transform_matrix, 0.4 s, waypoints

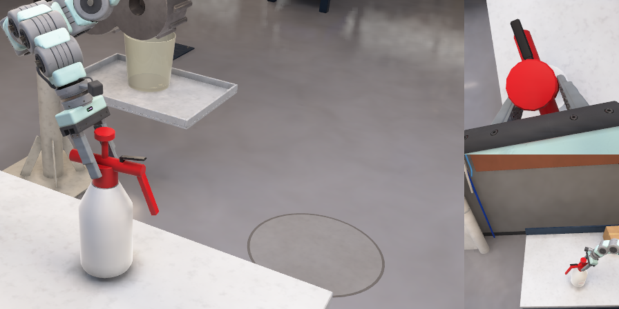R 576 52 271, 21 39 -90, 89 -46 0, 55. Base. Camera 1801 239 977, -88 6 -47, 2 100 8
matrix: 0.411 0.888 0.205 0.576 0.798 -0.459 0.390 0.052 0.441 0.003 -0.897 0.271; gripper: 0.055
base: 0.000 0.000 0.000

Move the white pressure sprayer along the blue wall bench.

matrix: 0.416 0.888 0.196 0.576 0.800 -0.459 0.385 0.052 0.432 -0.003 -0.902 0.258; gripper: 0.072
